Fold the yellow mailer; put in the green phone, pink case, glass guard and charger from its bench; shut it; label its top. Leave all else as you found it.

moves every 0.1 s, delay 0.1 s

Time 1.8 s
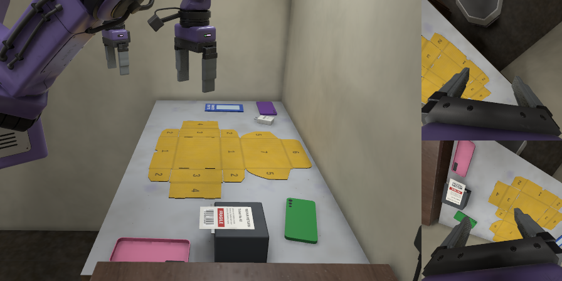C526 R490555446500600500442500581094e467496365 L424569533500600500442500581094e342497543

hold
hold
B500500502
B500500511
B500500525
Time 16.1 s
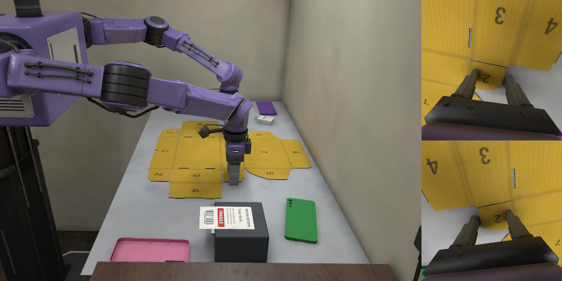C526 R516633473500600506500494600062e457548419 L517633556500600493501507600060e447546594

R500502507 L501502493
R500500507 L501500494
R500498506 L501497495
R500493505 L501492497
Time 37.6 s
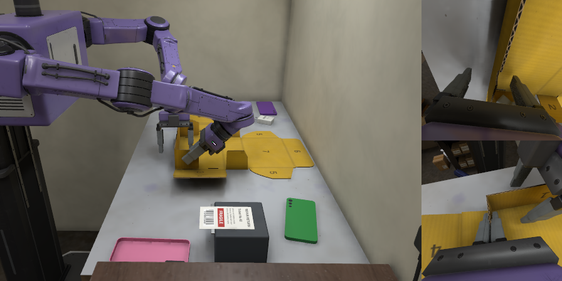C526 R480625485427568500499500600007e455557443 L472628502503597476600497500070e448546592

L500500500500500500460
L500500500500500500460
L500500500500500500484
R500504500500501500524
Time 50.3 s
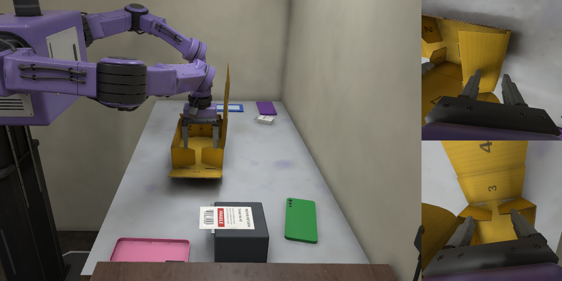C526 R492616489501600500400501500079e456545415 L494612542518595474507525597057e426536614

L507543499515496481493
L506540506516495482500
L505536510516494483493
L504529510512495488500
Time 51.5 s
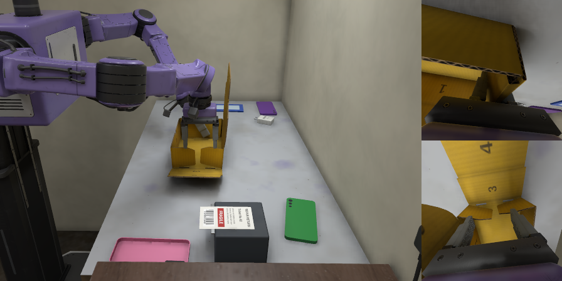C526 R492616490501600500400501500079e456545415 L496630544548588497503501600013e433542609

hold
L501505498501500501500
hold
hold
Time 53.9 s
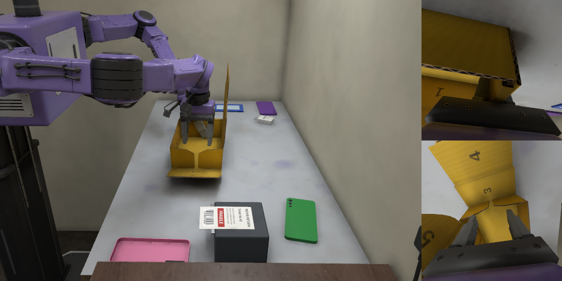C526 R490611487498600503402498518064e455541411 L496632544545589497504501600014e434543608

R506497463503524504500
R506498462503524503491
R506499462503524503500 L501501500
R506500462503524503490 L502502500
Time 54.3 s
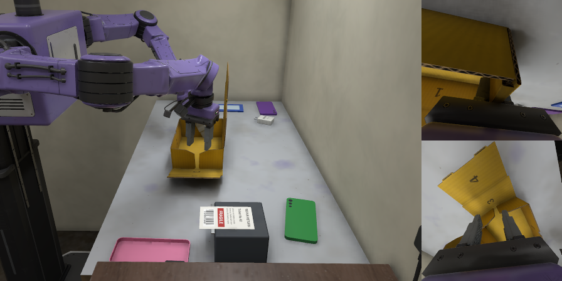C526 R491609476496600507410493543045e452540401 L496631544546589498504500600013e434542608

R507500462503524504500e485500471 L509502499
R506500462503524504490e483502470 L517502497
R506500462503524504500 L524501496
R507500461503524503491 L527501495
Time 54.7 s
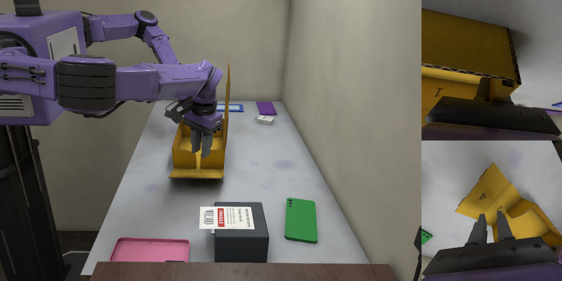C526 R493609464495599512425488565025e447539391 L498631543546589498503500600013e435542607

R507500461503524503500 L527502495
R507499462503524503493 L526502495
R507499462503524504500 L519503497
R507501463503524504493e481501479 L512504499
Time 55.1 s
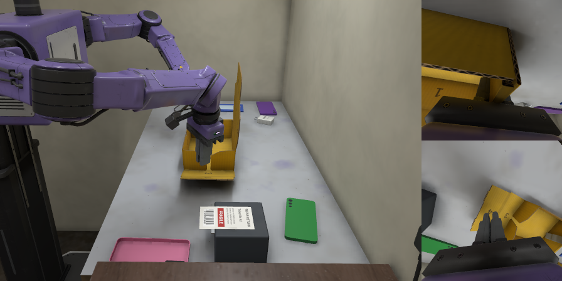C526 R495609452496598517445483582007e440538383 L506631541546589498503500600013e440542603

R508507469503524504500e485504484
R509515477502524503500e490509489
R510528490502524503500
R510540502503524503500
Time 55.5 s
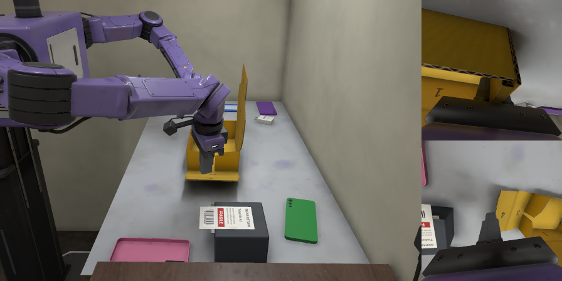C526 R497610441497598522469479593000e435539377 L508632541545589498504500600013e441542602

R511549510503524503500
R511550513503523503500
R508537510502517502500
hold
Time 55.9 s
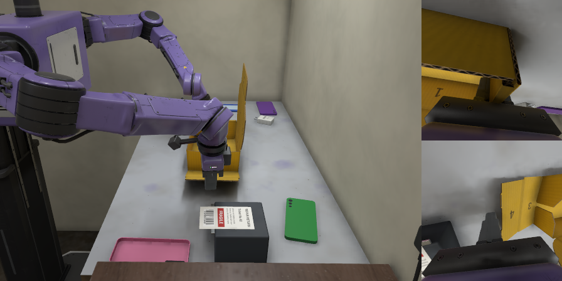C526 R500624442499597525495475597000e438544380 L509632541545589498504500600013e441542602

R502509503
hold
hold
hold
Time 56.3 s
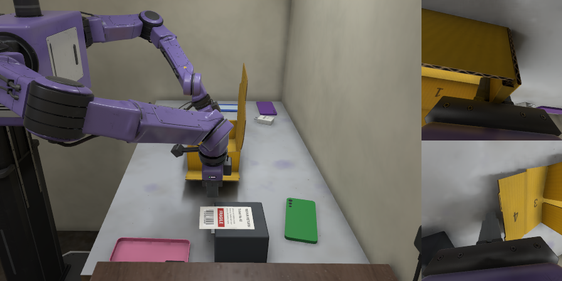C526 R501629444501597526503474597000e439546381 L509632541545589498504500600013e441542601

hold
hold
R501503504e500505501
R502502509
R502488516504500500500
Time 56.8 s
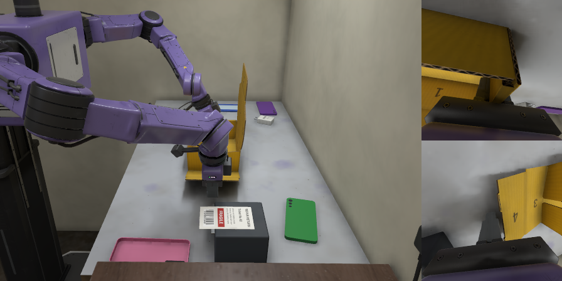C526 R501629444501597526503474596000e439546381 L509632541545589498504500600013e441542601

R502470523509500500500
R501456530512500500500
R501451534513500500500e499490498
R501453538510500500500e504490504
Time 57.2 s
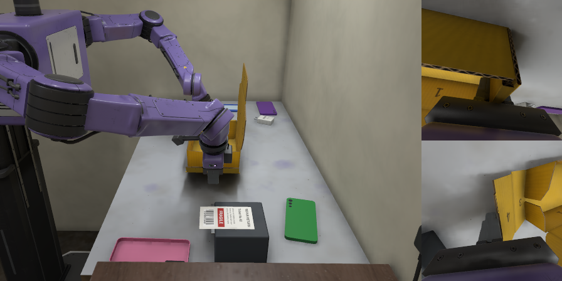C526 R501620452501594534503466594000e439545381 L509632541545589498503500600013e441542601

R501456541507500500500e508489510
R501462545502500500500e516485521
R501468548497500500511e520481529
R502481552494500496500e522485534
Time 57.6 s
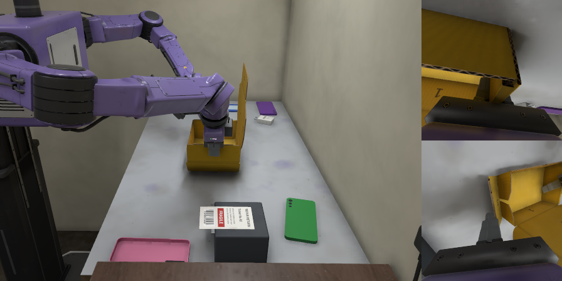C526 R502607464502591541503459591000e441541384 L509632541545589498504500600013e441542602

R504494553493500492530e522486538
R507512549492500487500e520492538
R508527542490501483520e519496540 L502504500
R509539531488502480500e515501535
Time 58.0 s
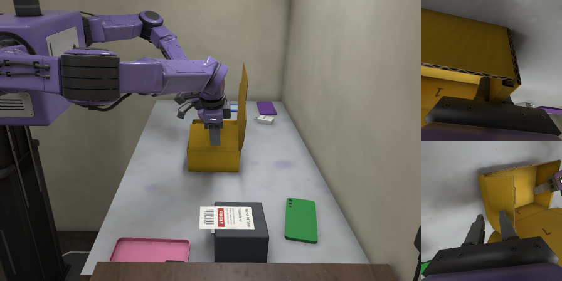C526 R503605480510594532500468595048e449536395 L509632541545589498503500600013e441542601

R508545520487503479504
R508547508486503480500
R507544499485504481493
R505540493484505483500
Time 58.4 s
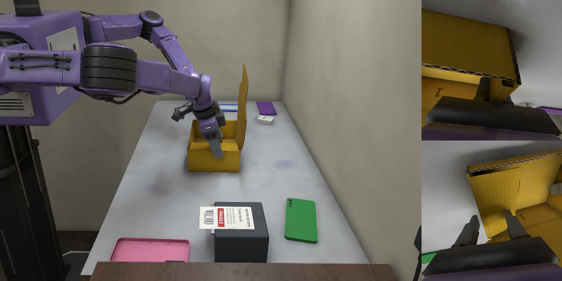C526 R506619486531594517498483598057e453537406 L509632541545589498503500600013e441542601

R504535489484506484494e507508529
R503527489488505488500
R503519491
hold
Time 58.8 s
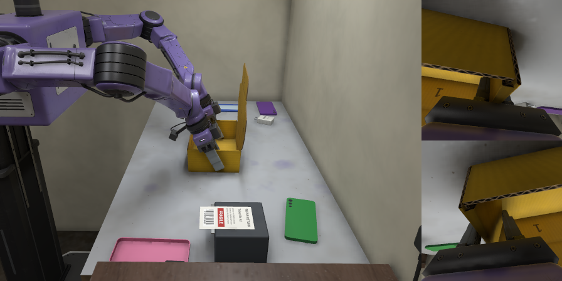C526 R507630484546589500502499600045e456539416 L509632541545589498503500600013e441542601

hold
hold
R500503498499500501460
R500503498499500501460
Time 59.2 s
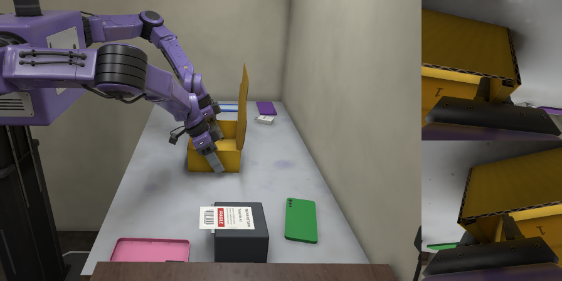C526 R507630483547588500503499600044e456539416 L509632541545589498503500600013e441542601

R501503496498500500468
R500503500498500501500
hold
hold
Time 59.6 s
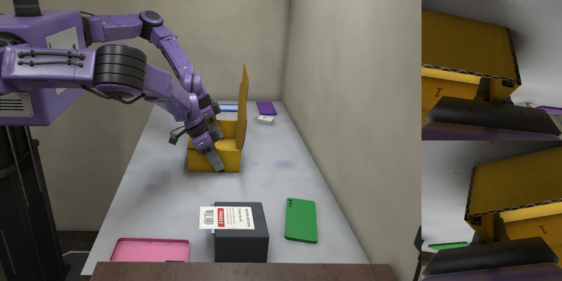C526 R507630482547588499503499600014e456539415 L509632541545589499503500600013e441542601

hold
hold
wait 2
R500505502501500500509 L502503501500500498509
R500508502
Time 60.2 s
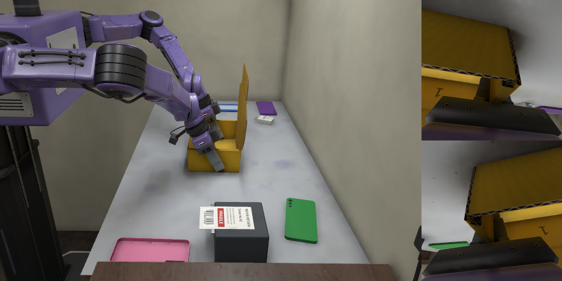C526 R507630482547588498503500600013e456539416 L509632541545589499503500600013e441542601

R500511502 L502506501
R500514502 L502509501
R500515502 L502511501
R500516502500500501510 L502513501500500498510
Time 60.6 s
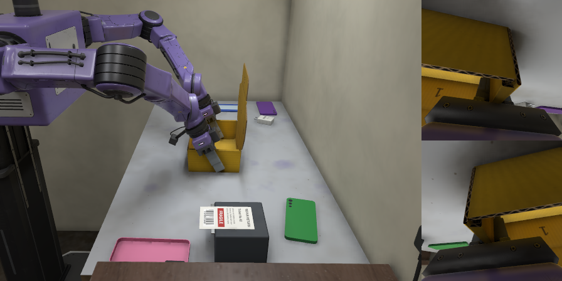C526 R507631482547588498503500600015e456539416 L509632541545589499503500600014e441542601

R500516502500500500504 L502513501500500498504
hold
hold
hold
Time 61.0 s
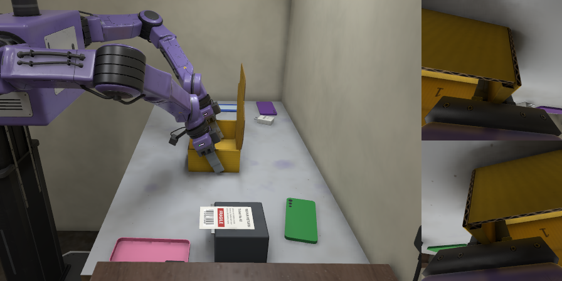C526 R507632482545589499503499600019e456540416 L509632541545589498503500600018e442542601

hold
R502512501499500498522 L502512501500500498522
R502505501 L502505501
R501494501499499498500 L502494501
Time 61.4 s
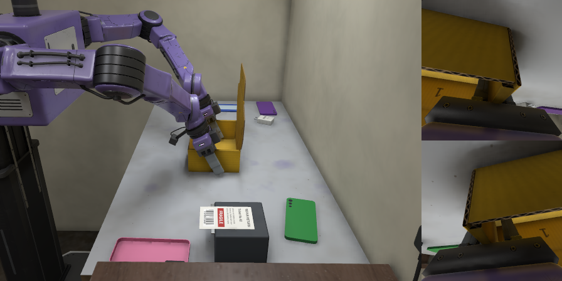C526 R507632482545589499503499600040e456540416 L509632541545589498503500600033e442542601

R499474501498495499500e497483491 L501473502e492490509
R496452501497489501500e495472484 L499451502e485482513
R493437497496485503500e491465477 L494435503501503498500e481476517
R490437490496482505540e488466472 L489433504502507500500e478475518
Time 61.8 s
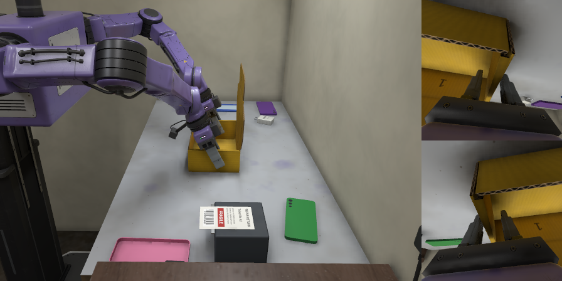C526 R507623483544590500496502600041e456536414 L509623541546589498503500600040e439540603

R492453473495480506540e484476461 L485441509503512502500
R495471457495478507540e480488451 L484450513505518504500
R497485442494477508515e476497445 L481456516506522506500
R497493434494476508500e472504443 L479457517506524506500
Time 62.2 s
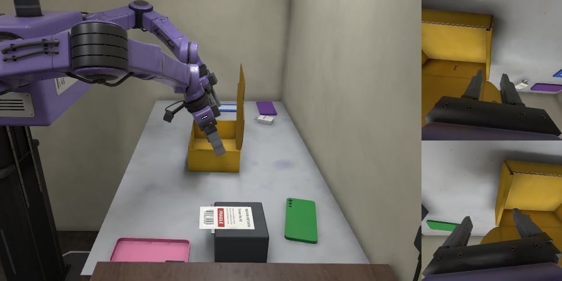C526 R504608472537593505471506596094e449527399 L504603545543590495520496598040e429532611

R499497430494476508500e471507448 L478457517506524507500
R501499431494476508500e471509454 L479459518506525507504
R506500433494476509500e474511462 L481461517506525507500
R511502435494476509500 L484464516506525507504
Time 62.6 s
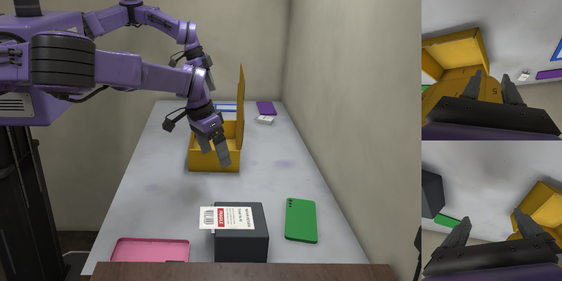C526 R503607453528596507450508586094e442529386 L498591550536593491542492590044e422530615

R516502436494476509500 L486466514506525507500
R520502438494476508500 L488468512506525507505
R523502440494476508500e496511494 L490470510506525507500
R525503441494476508500 L492472510506525506506
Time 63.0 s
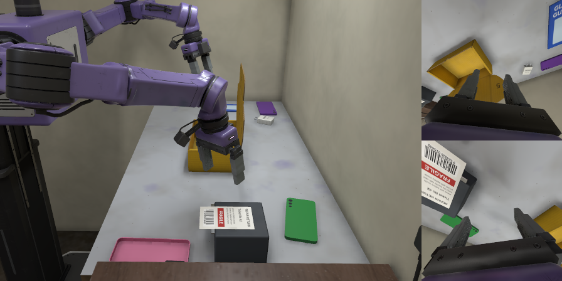C526 R508608432517598507428507569094e436532378 L494580555527596489565490575053e417529618

R527503441494476508500 L493473509506525506500
R527503442494476508500 L493474509506525506505
R527502442494476507500 L493474509507525507500
R526502445494477507500 L493474509507525507506
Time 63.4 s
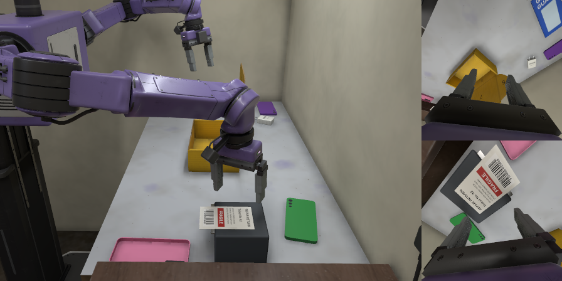C526 R517609411505600503411503545094e438536380 L491571558517598490586491551064e418525617

R519501460496484505500 L494473510507525506500
R510501477 L494473510506524506505
R504500491499496501500 L493473510506524506500e506491494
L493473510506524506505e506491494
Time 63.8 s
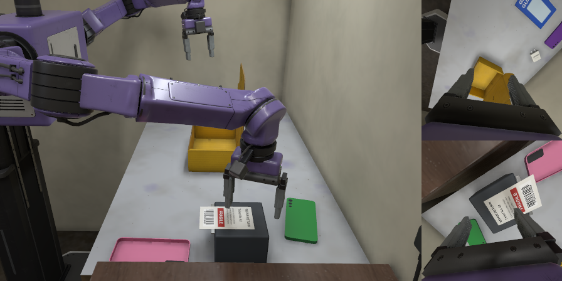C526 R521609401500600501405499532094e441537384 L490563561509599493596493529075e419523615

L493473510506525506500e507490493
L494475510506523506500
L496482507505517505500
L498490504
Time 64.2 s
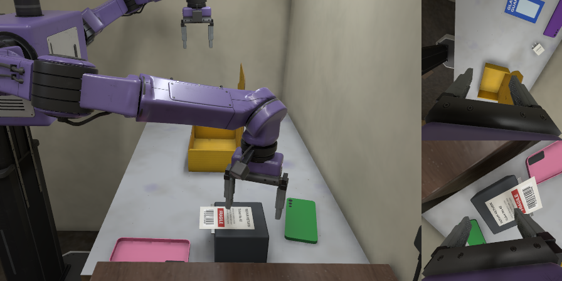C526 R522609401500600500405500531094e441537384 L488554564501600499600499500080e421519613

hold
hold
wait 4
L498499500
hold
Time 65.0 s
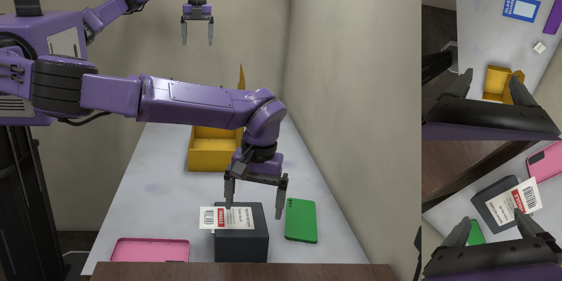C526 R522609401500600500405500531094e441537384 L488553565500600500600500497080e421518612

hold
hold
hold
B501500500
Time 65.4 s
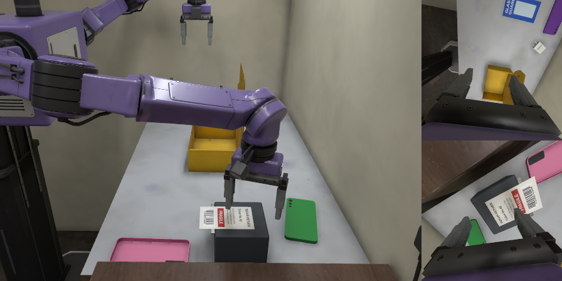C526 R522609401500600500405500531094e441537384 L487553565500600500600500497080e421518612

B510500505
B524500512
B539501520
B547501524
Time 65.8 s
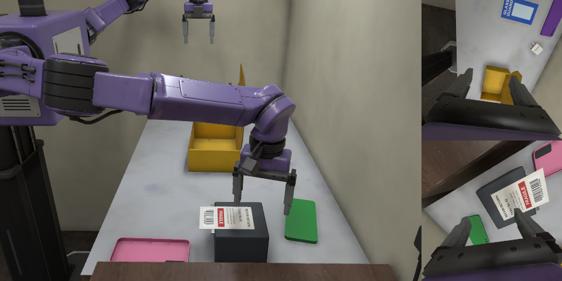C526 R529608404501600500404500529094e447537385 L491552567501600500600499499080e424518613

R505503502 B546501523
L501501501 B537501518
R496497499 B521500511
hold
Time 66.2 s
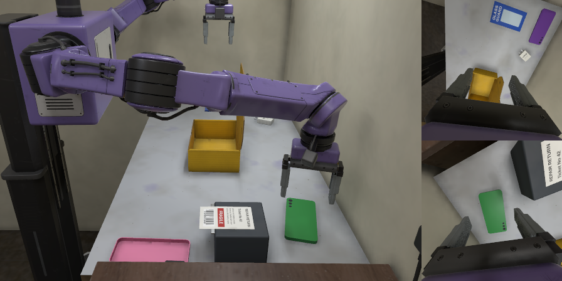C526 R555610416499600500403499523094e473537391 L507554576499600500600501506080e434518617

hold
R495497499
hold
hold
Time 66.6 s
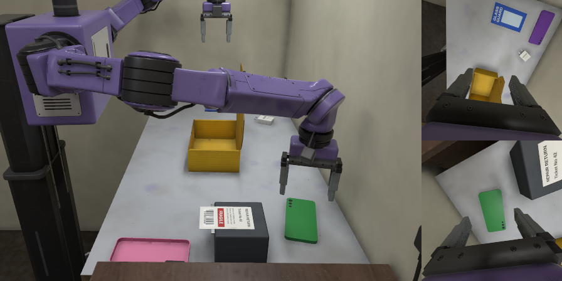C526 R553609415500600500403500523094e475537391 L504552575500600500600500506080e435518617

hold
hold
hold
hold
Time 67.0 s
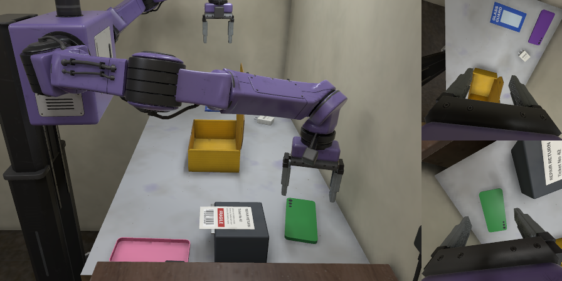C526 R554609415500600500403500523094e475537391 L505553576500600500600500506080e435518617

hold
hold
R502516508
R502532516
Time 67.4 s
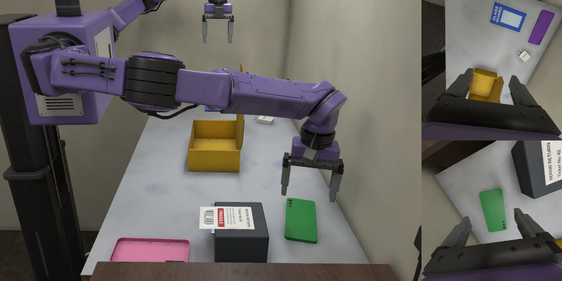C526 R554609415500600500403500523094e475537391 L506553576500600500600500506080e435518617

R503546523
R505549524
R504544520
R503537513
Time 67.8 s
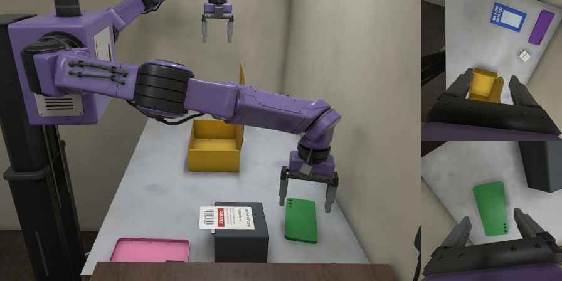C526 R555623422499600500403499523094e479542397 L505553576500600500600500506080e435518617

R501529507e503517510
R500524503e502516507
R500517501
hold
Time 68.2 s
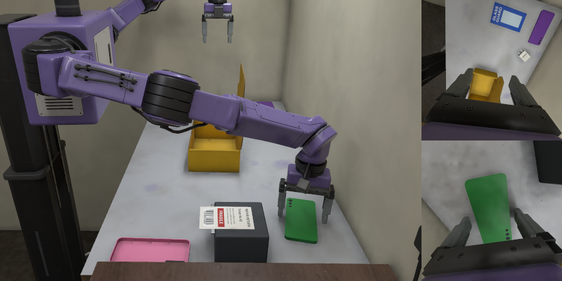C526 R556632424499600500403499523094e481548401 L505553576500600500600500506080e435518617

R500505501
hold
hold
R500501500500500500497
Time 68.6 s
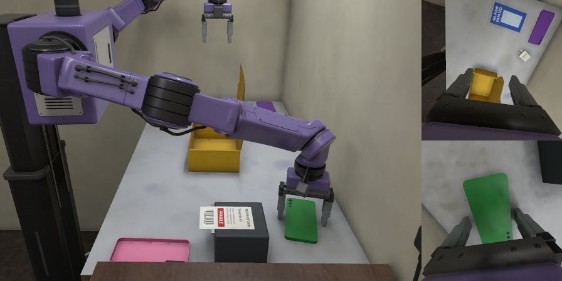C526 R556634424500600500403500523094e481549402 L505553576500600500600500506080e435518617

hold
R500501500500500500497
hold
R500501500500500500497
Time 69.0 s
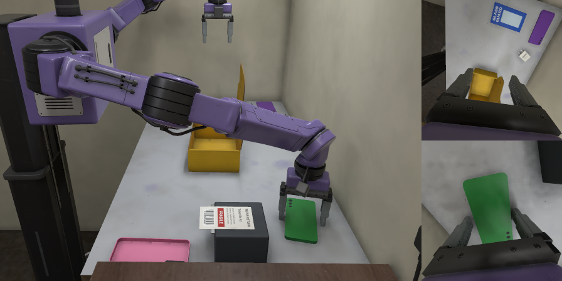C526 R556634424500600500403500523088e481549402 L505553576500600500600500506080e435518617

hold
R500501500500500500497
hold
R500501500500500500497
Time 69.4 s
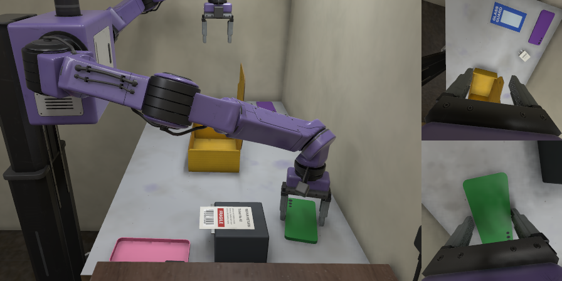C526 R556634424500600500403500523083e481549402 L505553576500600500600500506080e435518617

hold
R500501500500500500497
hold
R500501500500500500497
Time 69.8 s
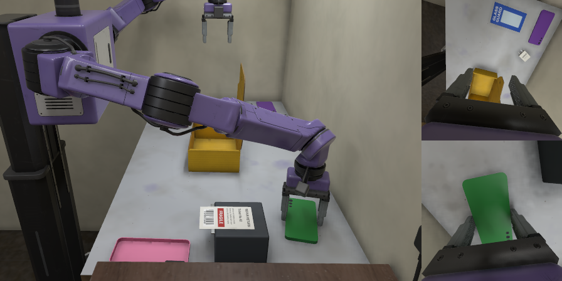C526 R556634424500600500403500523077e481549402 L505553576500600500600500506080e435518617

hold
R500501500500500500497
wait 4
R500498500
R500492500
R500478500
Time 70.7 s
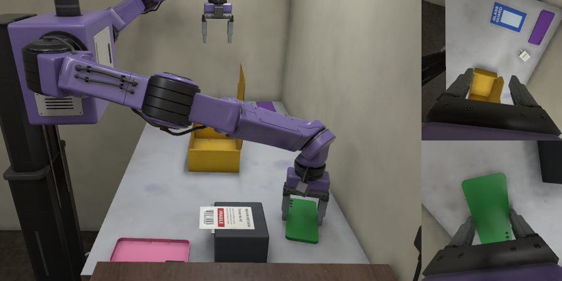C526 R556634424500600500403500523073e481549401 L505553576500600500600500506080e435518617

R500466500
R499469500
R499480500
hold
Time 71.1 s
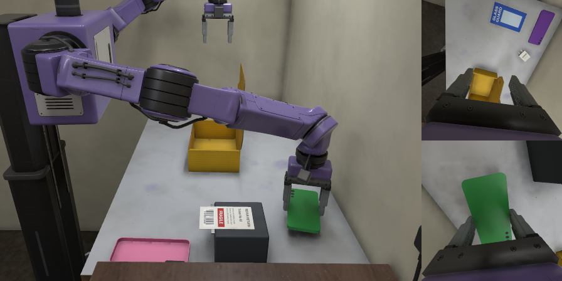C526 R556625424500600500403500523073e480545399 L505553576500600500600500506080e435518617

hold
hold
hold
hold
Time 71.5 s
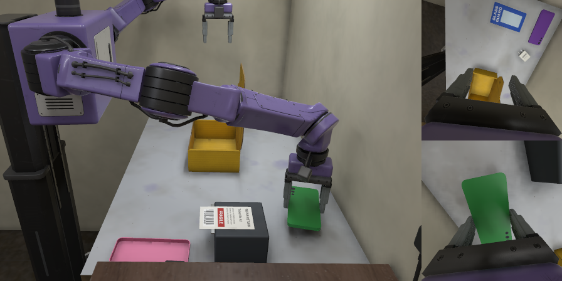C526 R556624424500600500403500523073e480544399 L505553576500600500600500506080e435518617

hold
R499477500
R496458501e495482489
R483451504500499500500
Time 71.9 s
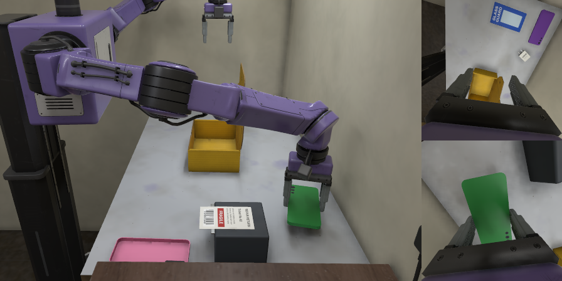C526 R556619424500600500403500523073e479541398 L506553576500600500600500506080e435518617

R466460507500497500500
R449474511500495500500
R436487514500494501500e470487460
R429495516500493501500
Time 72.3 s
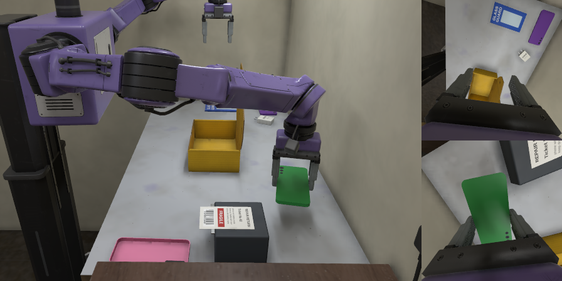C526 R543609428501600500402501519073e472534387 L505553576500600500600500506080e435518617

R426498517500493501500
R427499519500492501500
R429500522500493501500
R435500527500493501500e484500486
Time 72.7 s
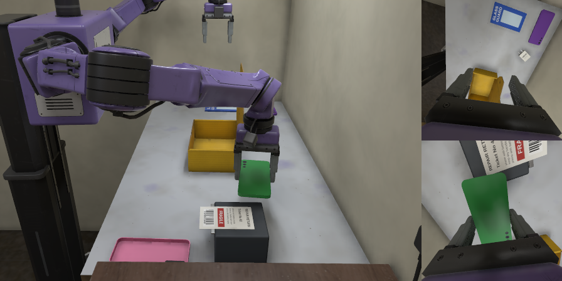C526 R521609434501600500401501511073e462532377 L505553576500600500600500506080e435518617

R443500533500494501500
R454499541500495501500
R464499549501496501500
R475499558e529492531
